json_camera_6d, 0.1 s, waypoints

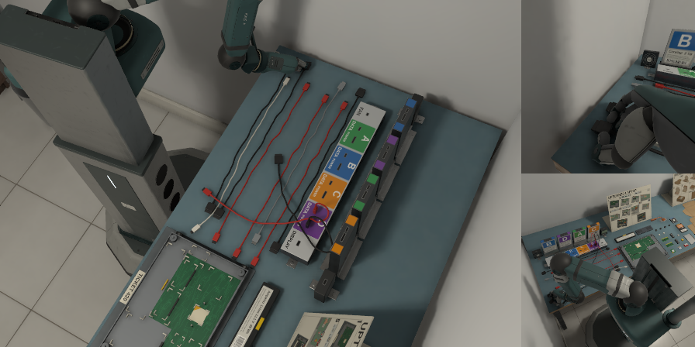R 94 -328 1758, 31 -15 94, 92 30 -25, 10, tips 18 29 107, 18 64 107, 6 43 74. Base. Camera 1431, -7 -44 -89
{"arm": {"position": [0.094, -0.328, 1.758], "rotation": [0.241, -0.943, -0.228, 0.921, 0.296, -0.252], "gripper": 0.010, "thumb": [0.018, 0.029, 0.107], "index": [0.018, 0.064, 0.107], "middle": [0.006, 0.043, 0.074]}, "base": [0.000, 0.000, 0.000]}

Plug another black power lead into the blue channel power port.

{"arm": {"position": [0.092, -0.329, 1.764], "rotation": [0.257, -0.940, -0.227, 0.922, 0.308, -0.233], "gripper": 0.007, "thumb": [0.018, 0.030, 0.107], "index": [0.018, 0.061, 0.108], "middle": [0.006, 0.043, 0.073]}, "base": [0.000, 0.000, 0.000]}
